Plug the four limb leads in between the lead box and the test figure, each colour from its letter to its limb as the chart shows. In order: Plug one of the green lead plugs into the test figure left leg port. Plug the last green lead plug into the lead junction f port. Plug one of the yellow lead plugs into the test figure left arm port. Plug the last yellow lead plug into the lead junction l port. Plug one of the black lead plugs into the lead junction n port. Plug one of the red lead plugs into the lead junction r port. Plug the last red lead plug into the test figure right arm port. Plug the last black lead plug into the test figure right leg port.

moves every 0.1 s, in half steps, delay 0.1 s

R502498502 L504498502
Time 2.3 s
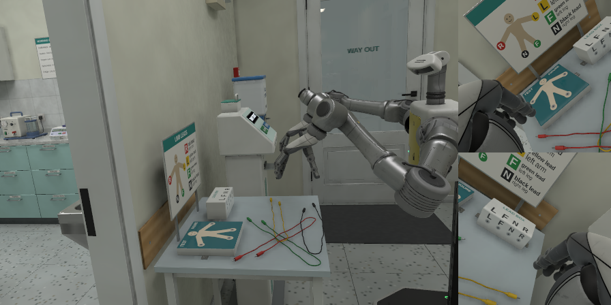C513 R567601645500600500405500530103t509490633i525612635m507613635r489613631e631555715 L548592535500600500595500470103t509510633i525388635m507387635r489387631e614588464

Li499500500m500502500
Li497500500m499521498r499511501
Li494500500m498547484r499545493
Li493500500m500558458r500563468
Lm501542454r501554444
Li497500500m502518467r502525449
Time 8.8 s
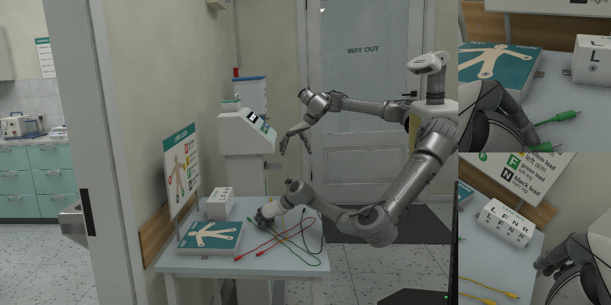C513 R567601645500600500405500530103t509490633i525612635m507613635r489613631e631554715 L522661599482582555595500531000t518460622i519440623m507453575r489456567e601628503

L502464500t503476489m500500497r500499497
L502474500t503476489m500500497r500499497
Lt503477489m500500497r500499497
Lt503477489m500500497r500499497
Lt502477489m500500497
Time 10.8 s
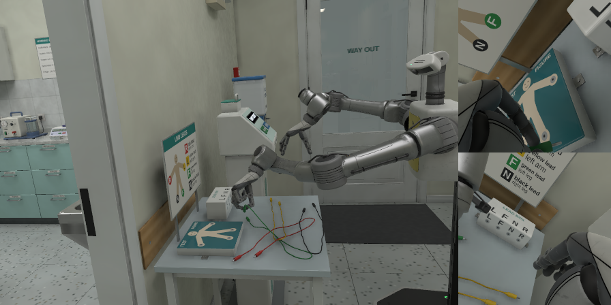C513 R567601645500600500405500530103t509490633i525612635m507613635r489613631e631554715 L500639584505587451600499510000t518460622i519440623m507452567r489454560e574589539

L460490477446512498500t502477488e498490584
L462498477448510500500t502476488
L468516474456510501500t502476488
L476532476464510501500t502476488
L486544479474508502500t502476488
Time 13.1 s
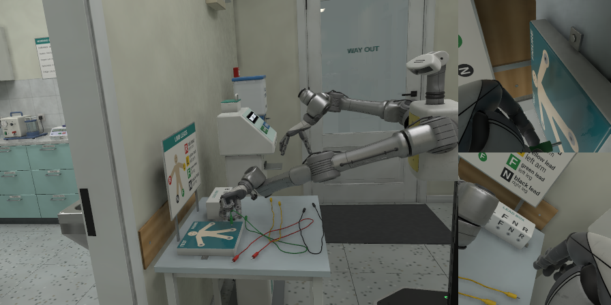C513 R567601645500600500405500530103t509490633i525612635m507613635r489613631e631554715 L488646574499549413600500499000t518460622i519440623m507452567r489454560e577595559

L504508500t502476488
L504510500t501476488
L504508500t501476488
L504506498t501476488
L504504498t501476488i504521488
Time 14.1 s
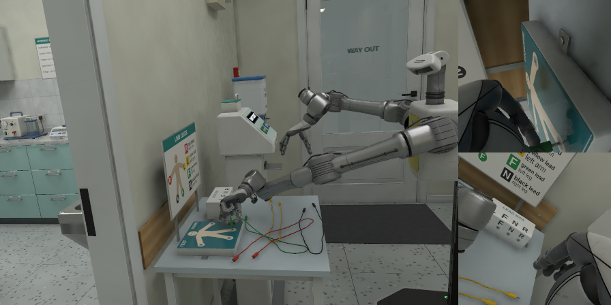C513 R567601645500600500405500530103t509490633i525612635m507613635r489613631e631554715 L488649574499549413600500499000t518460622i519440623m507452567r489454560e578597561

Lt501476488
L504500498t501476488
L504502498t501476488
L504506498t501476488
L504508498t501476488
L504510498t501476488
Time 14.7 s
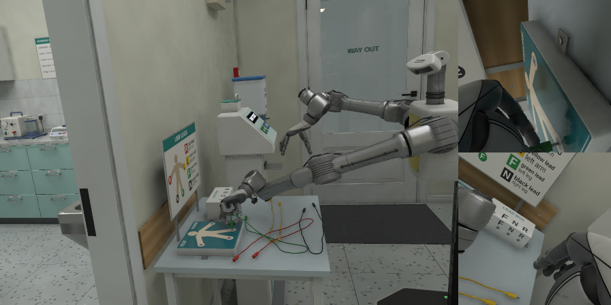C513 R567601645500600500405500530103t509490633i525612635m507613635r489613631e631554715 L488650574499549413600500499000t518460622i519440623m507452567r489454560e579598562

L504512498t501476488
L504512498t501476488
L504512496t501476488i504521488
L504514496t501476488
L504516496t501476488
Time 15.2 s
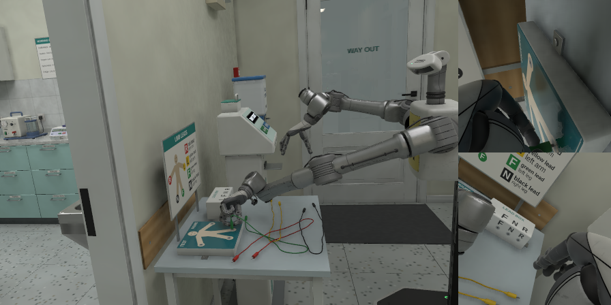C513 R567600645500600500405500530103t509490633i525612635m507613635r489613631e631554715 L488651574499549413600500499000t518460622i520440623m507452567r489454560e579599563

L506518496t501476488
Lt501476488
Lt502476488
L504510498t501476488
Lt502476488
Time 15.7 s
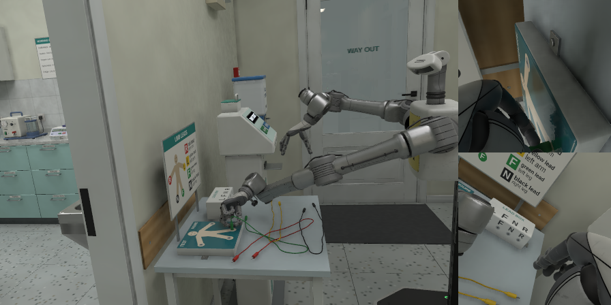C513 R567601645500600500405500530103t509490633i525612635m507613635r489613631e631554715 L488652574499549413600501499000t518460622i520440623m507452567r489454560e580600564

Lt502476488
R500498500 Lt501480491i503517491
R515494515494500502500 L504504498t500492497i501507497
R533488534486500505500 L504498498t500501500i501500500
R552486556479500508500 L506494498i501499500
R568486573473500508500 Lt500501500i500499500
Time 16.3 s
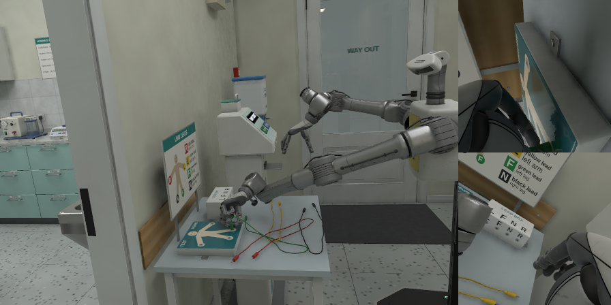C513 R571599650498600494405500530103t509490633i525612635m507613635r489613631e640556725 L488652575499550413600500499000t518462622i520439624m507452567r489454560e579600563

R578488582469500508500 L506494498i500499500
R581488586469500508500 L504492502t500502500i500498500
R574490581471500508500 L501486518504498500500t499507500i499492500m500501503r500501503
R565492569474500506500 L499480540510498501500t499506500i498492500m500502507r500502506
R554494556480500503500 L500476552524496500500t499503500i498495500m500502508r500503507
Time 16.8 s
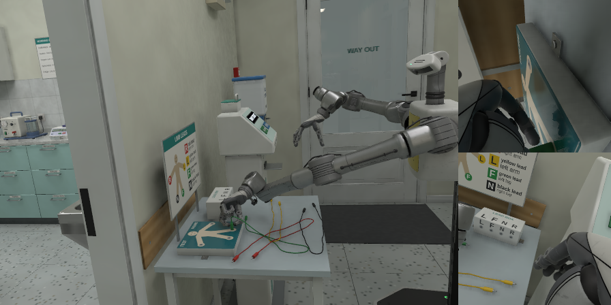C513 R590596669489594469405499530103t509490633i525612635m506613635r489613631e678559746 L488650577500551414600500500007t517466622i519434624m507452569r489454561e580599568

R541498543484500503500 L504476552536492501500m500501508r500502507e500468522
R524498522490500503500 L509478537546490503500m500499506r500501505
R508498505 L516486523550488502500r500500504
L517488509554488504500
L518492505554488504500
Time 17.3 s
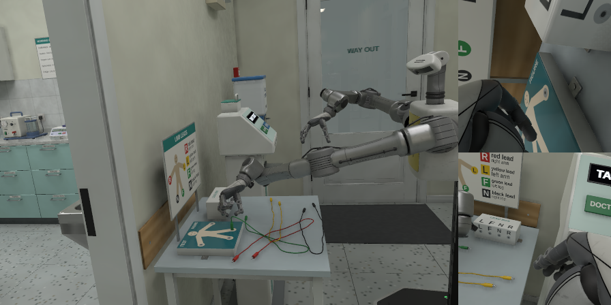C513 R597596677487591460405499530103t509490633i525612635m506613635r489613631e692558749 L490647589505578438600500508009t517468622i518431624m507453579r489457571e576591558

L520492501553488506500
L524494498553486506500
L524496494553486508500
L523498492553488508500
L526500494553488510500e516526413
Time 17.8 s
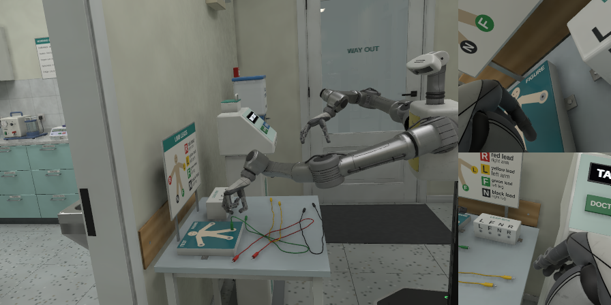C513 R597596677487591460405500531103t509490633i525612635m506613635r489613631e692558749 L495646592503598480598501519010t517468622i518431624m507453579r489457571e576595534

L530500494551488510500e522532416
L534498495551488512500m500500501e530542420
L536500497551488514500
L542500499551488514500
L548504500549488514500
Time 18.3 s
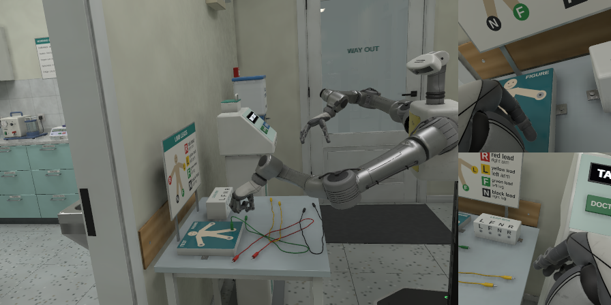C513 R597596677487591460405500531103t509490633i525612635m506613635r489613631e692558749 L502646593491596525596501529009t517468622i518430624m507453580r489457571e584606513

L549514508543490513500
L544530519535492511500
L528542526525494508500
L512544525514498505500e519542513
L503528516506500504500e507520512
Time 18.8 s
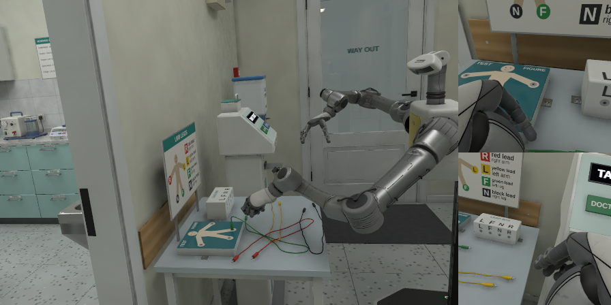C513 R597596677487591460405500531103t509490633i525612635m506613635r489613631e692558749 L511652599480583552593500537009t517468622i518431624m507453580r489457571e594621507

hold
L502500498
hold
hold
hold
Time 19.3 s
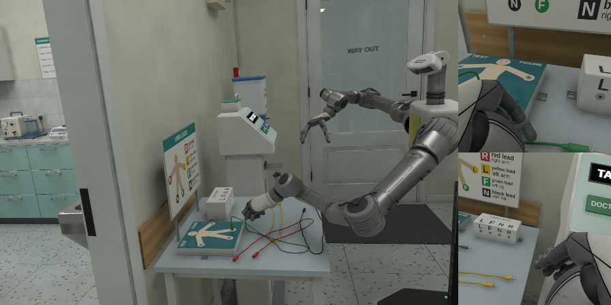C513 R597596677487591460405500531103t509490633i525612635m506613635r489613631e692558749 L511655600479582553593500536009t517468622i518431624m507453580r489457571e594622508

L500498500
R504498498 L498498500
hold
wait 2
L493502517500510500500t500501500
L482506533500520500500
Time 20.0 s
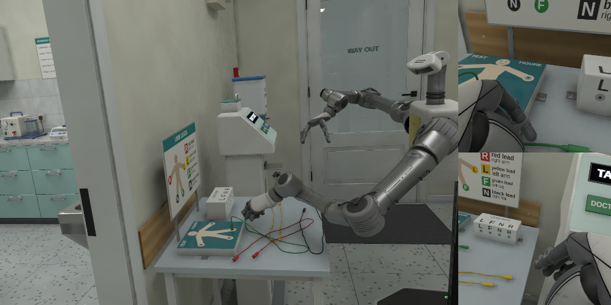C513 R597596677487591460405500531103t509490633i525612635m506613635r489613631e692558749 L510655600480582553593500536009t517468622i518431624m507453580r489457571e593621509

L473510544500524500500
L473514546502524500500
L477520540502522502500
L484524531500516502500
L489526517500508502500
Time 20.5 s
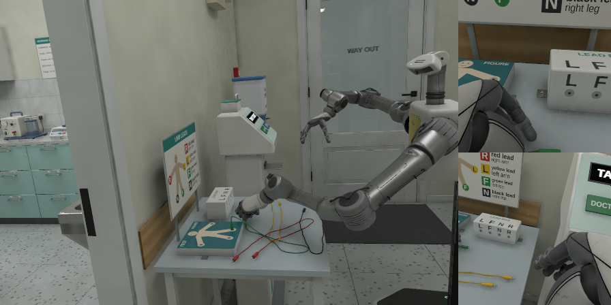C513 R597596677487591460405500531103t509490633i525612635m506613635r489613631e692558749 L504659612491582557599500516010t517468622i518431624m507453580r489457571e589619517

L497522510500504500500t500499500i500502500
L500516502t501495500i501505500
hold
Lt501495500i501505500
L502500498t500496500i500505500
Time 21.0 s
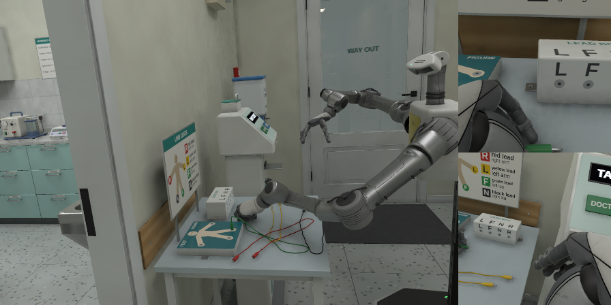C513 R597596677487591460405500531103t509490633i525612635m506613635r489613631e692558749 L503663614493582557599500513004t517464622i519435624m507453580r489457571e589621519

Lt501496500i500505500
Lt500499500i499500500
L502502498t501492497i502508496m500500499r500500499
Lt502483493i504517490m500500496r500500497
L500496498t503476489i505523486
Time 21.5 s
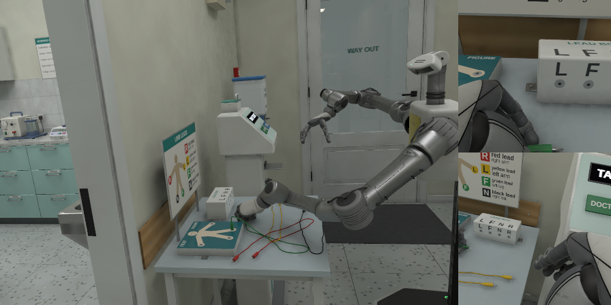C513 R597596677487591460405500531103t509490633i525612635m506613635r489613631e692558749 L503664614492582557599500513000t518461622i519438623m507453580r489457571e589621519

L500490500t502477490m500500496r500500497e494490500
L502478500t502478490i504519489m500500497r500500497e492486499
L502468498t501484493i502513493m500500497r500500497e492484497
L502460498t501490496i502508496m500500497r500500497e492482497
L502462498t501489496m500500497r500499497e492482497
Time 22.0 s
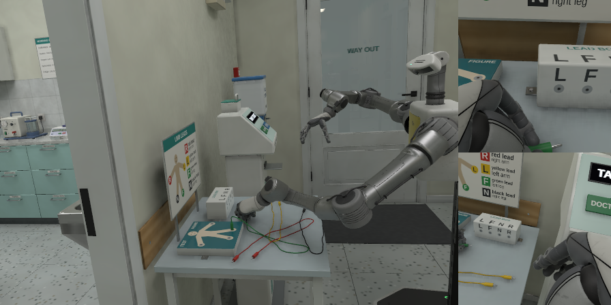C513 R597596677487591460405500531103t509490633i525612635m506613635r489613631e692558749 L503659614492582557599500513000t518461622i519440622m507453574r489457566e588618518

L502474500t501489496m500500497r500499497e494488500
Lt500489496m500500497r500499497e496494502
Lt501489496m500500497
Lt501489496m500499498r500499498
L502494498500498500500t501489496m500499498
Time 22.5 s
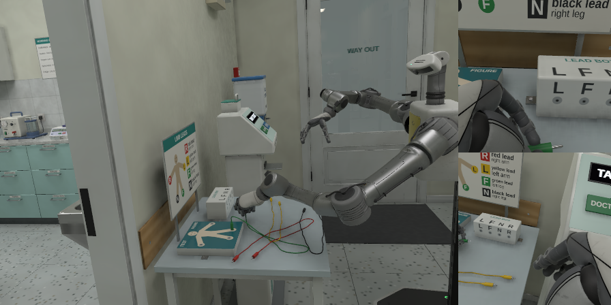C513 R597596677487591460405500531103t509490633i525612635m506613635r489613631e692558749 L503655614492582557599500513000t518461622i520439623m507453569r489456562e587616517

L502474504502488496500t501489495r500498499
L505452510502476494500t501489495
L507450520499462490500t501488495i501510496
L510460525501452486500t501486494i501513494e483496567
L510474531503446484500t502484493i502515492e484496581
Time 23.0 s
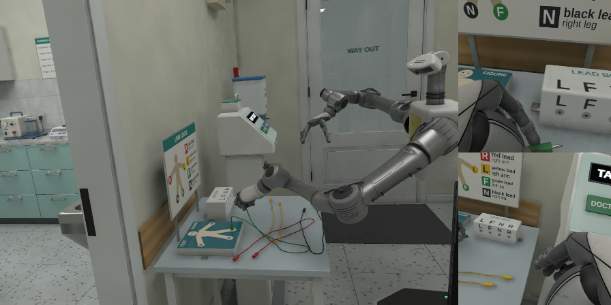C513 R597596677487591460405500531103t509490633i525612635m506613635r489613631e692558749 L504647617486582555594494533000t518460622i520439623m507452568r489453560e585615525

L508482531503444484500t502481491i503517490
L510490531505444484500t502479490i504519489
L510496529505444486500t502477489i504521487
L510506529507444485500t503477489
L508510531509444487500t503477488e505496598
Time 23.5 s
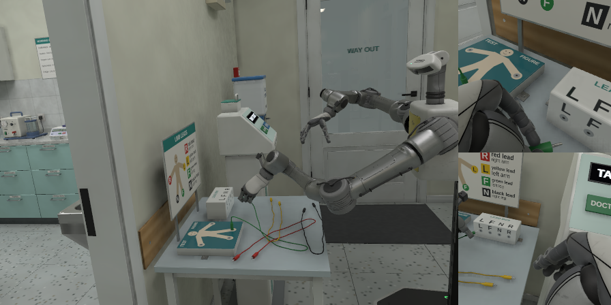C513 R597596677487591460405500531103t509490633i525612635m506613635r489613631e692558749 L505645624471583549565480573000t518460622i520440623m507452568r489453560e584616547

L507520534509444489500t503477488e509492596
L500524532509448489500t503477488
L486530531509454491500t503477488
L470530528510464495500t503477488
L463526521506476498500t503477488
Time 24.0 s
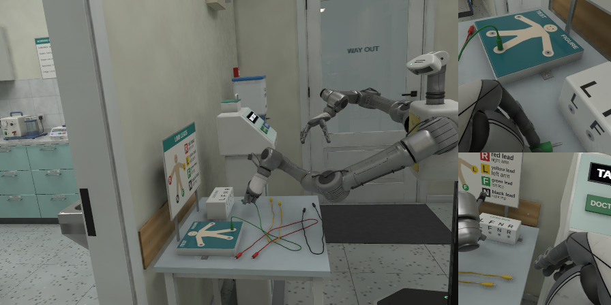C513 R597596677487591460405500531103t509490633i525612635m506613635r489613631e692558749 L503651632459582541525467591000t518460622i520440623m507452568r489453560e587612571

L465516511502488500500t503477488
L480506501t503477488
Lt503477488
Lt502479490i503519489
L502498498t501484493i502514493m500499499r500499499
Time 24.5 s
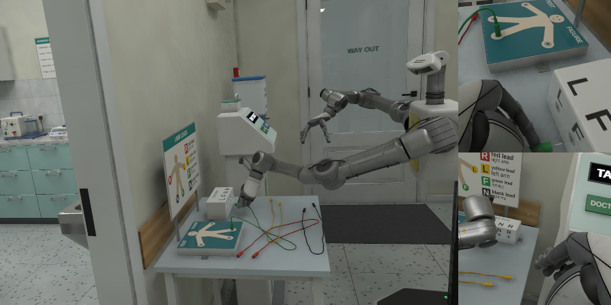C513 R597596677487591460405500531103t509490633i525612635m506613635r489613631e692558749 L497654635457581539518466592000t518460622i520440623m507452568r489453560e588608578

Lt501490496i501509496
Lt501490496
Lt501490495
Lt501489495m500500501r500501501
L504496496
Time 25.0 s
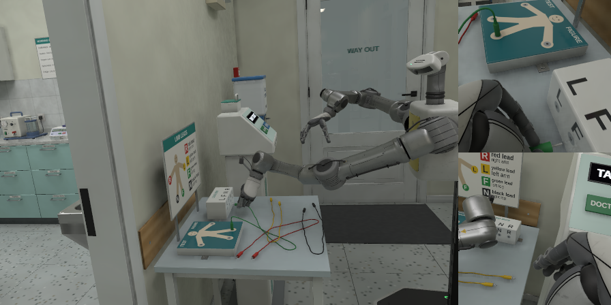C513 R597596677487591460405500531103t509490633i525612635m506613635r489613631e692558749 L497654635456581539518466592000t518460622i519440623m507451567r489452559e588608579

L504496494
hold
hold
hold
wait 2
Lt501490496
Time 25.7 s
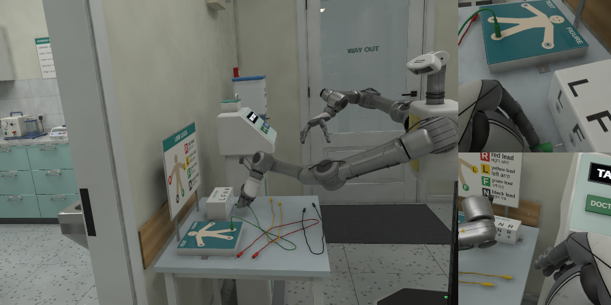C513 R597596677487591460405500531103t509490633i525612635m506613635r489613631e692558749 L497654635456581539518466592000t518460622i519440623m507451568r489453560e588608578

Lt501490496
Lt501490496
Lt501490496
L498498498t501490496
L494498498t501490495
L492498499t501489495
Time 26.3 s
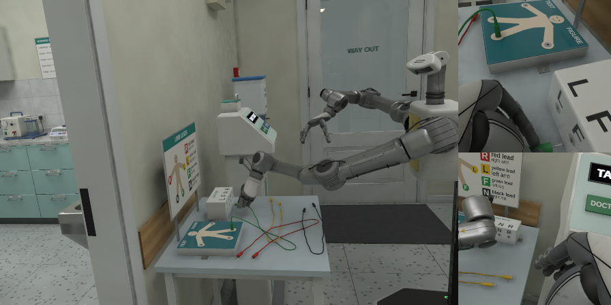C513 R597596677487591460405500531103t509490633i525612635m506613635r489613631e692558749 L496654635456581539518466592000t518460622i519440623m507451568r489453560e588607579

L492498499t501489495
L492498499t501489496
L494496498t501489496
L496496498t501489496
L496496498t501489495
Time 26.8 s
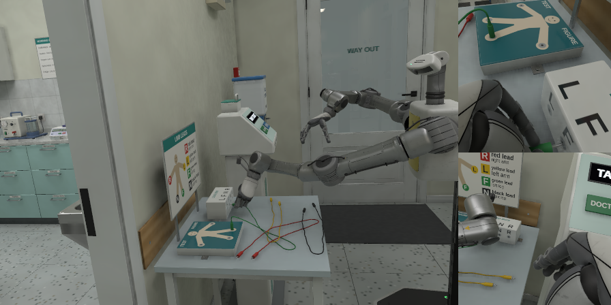C513 R597596677487591460405500531103t509490633i525612635m506613635r489613631e692558749 L493654635457581539518466592000t518460622i519440624m507451568r489453560e588604583

L498496498t501489495
Lt501489495i502510495
Lt501486493i502512493
Lt502483492i503515492
Lt502481491i503517490
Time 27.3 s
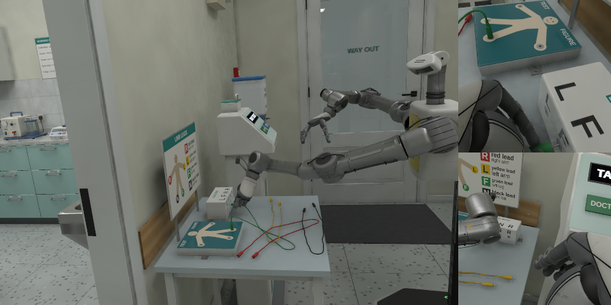C513 R597596677487591460405500531103t509490633i525612635m506613635r489613631e692558749 L493654635456581538518466592000t518460622i519439623m507451568r489453560e589603584

Lt502479490i504519489
L502498500502500500500t502477488i502521486
Lt503477488
L500496498t503477488
L498496498t503477488
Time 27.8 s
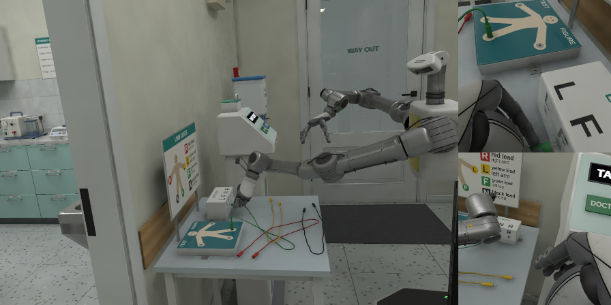C513 R597596677487591460405500531103t509490633i525612635m506613635r489613631e692558749 L492654636457581539517465592000t518460622i519439623m507451568r489453560e589602585

L494496500t503477488
L494498502t503477488
L494498500500500500500t502477488e518462553
L492494503t503477488i505521487e518458547
L490488505500502502500t503477489i505522486e506464524
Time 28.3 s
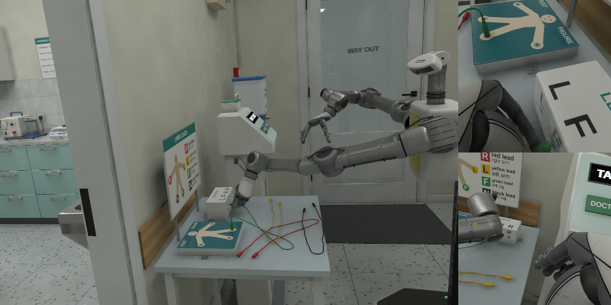C513 R597595677487591460405499531103t509490633i525612635m506613635r489613631e692558748 L491655636457582539517465592000t518460621i519439623m507451568r489453560e592595594

L490490505t502478490e492470497
L497492508502504502500t502478490e479464486
L502498496500502500500t502479490e477456484
L503498488500500500500t502480490e485466493
Lt502480490e494488498
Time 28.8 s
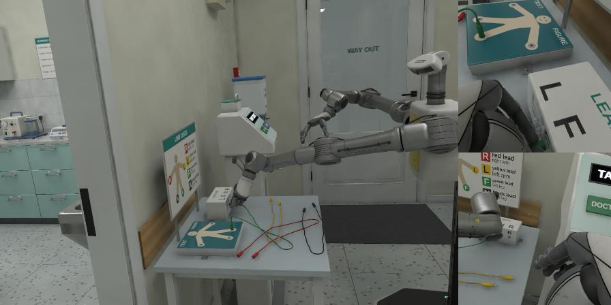C513 R597595676487591460405500530103t509490633i525612635m506613635r489613631e692558749 L489654637456581539518465592000t518458622i519438623m507451568r489453560e588586592

L503498492500500498500t502479489
Lt502479489e500504504
Lt502479489
Lt502478489
Lt503478489i505522487
